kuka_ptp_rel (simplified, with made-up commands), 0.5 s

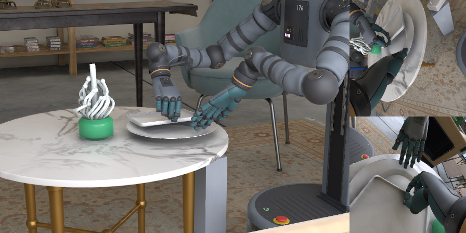R joints 36 37 -31 87 81 -85 -66, 435 -150 506, 4 0 -100, -1 100 0, 0, tips 18 37 106, 19 51 109, 6 46 62, -10 43 55, -22 42 50. L joints 52 34 -79 128 35 -81 17, 339 28 513, 17 30 -94, -43 88 20, 26, tips 55 -104 74, 26 -140 101, 4 -150 106, -17 -145 97, -40 -122 85. Torso joints 387. Camera 1024 1415 961, -35 -90 -25, -93 36 -1

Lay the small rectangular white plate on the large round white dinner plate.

R: PTP_REL {A1 2.51, A2 -6.92, A3 -4.17, A4 -0.08, A5 -3.82, A6 0.53, A7 7.08}
L: GRIP(25.7)
